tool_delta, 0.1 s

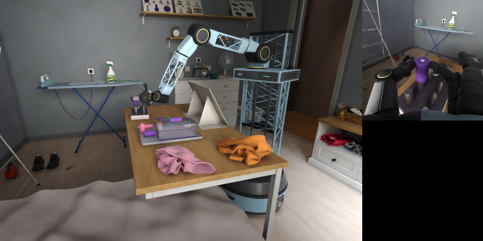R -344 308 1549, -75 13 65, 65 -1 76, 31, tips 0 -29 176, 30 95 177, 0 26 178, -30 99 175. Base. Camera 1223, 0 30 95, 100 0 0

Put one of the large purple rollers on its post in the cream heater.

R491500502500500500485t500514496i500501499m500479493r500500500 B500500500
